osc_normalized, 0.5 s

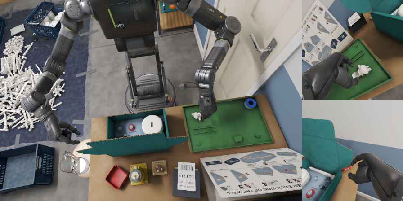R 569 -282 1060, 15 59 -79, 98 3 20, 5, tips 15 38 124, 21 80 126, 5 36 72, -9 33 67, -20 34 62. L 490 311 911, -4 6 -100, -100 0 4, 23, tips 15 -20 124, 15 -73 126, 6 -44 74, -10 -40 66, -22 -39 60. Base. Camera 790 110 1776, -43 -6 -90, 10 99 -11

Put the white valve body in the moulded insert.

[0.000, 0.000, 0.000, 0.000, 0.000, 0.000, 0.90, 0.000, 0.000, 0.000, 0.000, 0.000, 0.000, 0.000, 0.000, 0.000, 0.000, 0.000, 0.000, 0.000, 0.000, 0.000, -0.004, -0.004, -0.123, 0.005, -0.011, 0.013, 0.53, 0.000, 0.000, 0.000, 0.000, 0.000, 0.000, 0.000, 0.000, 0.000, 0.000, 0.000, 0.000, 0.000, 0.000, 0.000, 0.000, 0.000, 0.000]
